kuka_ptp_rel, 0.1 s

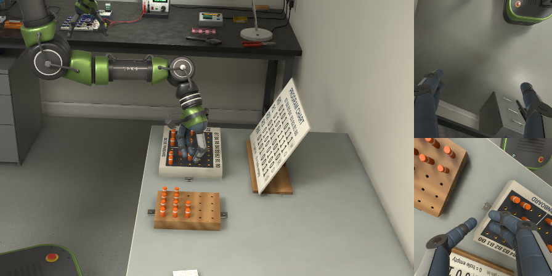R joints 15 4 84 -37 -72 -110, 490 -391 92, 0 1 -100, -21 98 1, 20, tips 0 -19 146, 12 18 147, -12 18 146. L joints 41 33 50 -27 -113 -45, 442 594 138, 0 0 -100, -100 0 0, 126, tips 0 75 145, 12 -74 147, -12 -74 147. Torso joints 845. Base. Camera -86 -1660 895, 39 79 -47, 91 -41 5

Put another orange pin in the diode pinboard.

R: PTP_REL {A1 3.36, A2 -0.02, A3 -0.01, A4 1.04, A5 1.95, A6 -2.96}
R: GRIP(19.9)
L: PTP_REL {A1 0.00, A2 0.03, A3 -0.07, A4 0.01, A5 0.03, A6 0.01}
